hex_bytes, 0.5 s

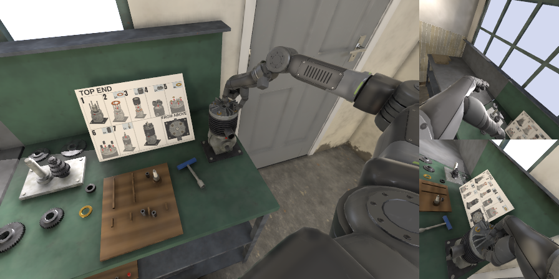R 81 418 582, -10 99 6, -89 -12 44, 12, tips 12 27 125, 15 63 125, 6 44 74, -10 40 66, -21 39 59. L -454 41 -33, 7 44 90, 100 3 -9, 96, tips 15 12 123, 21 -106 124, 4 -106 125, -13 -107 122, -28 -104 102. Base. Head -34 45. Camera 1473, 0 71 70, 100 0 0

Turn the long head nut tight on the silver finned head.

6C682C7EB800800800EA78008008008008008008008008008008008008008008007F07F07EE8008008000008008008008008008008008008008008008008008008007FE805804800800
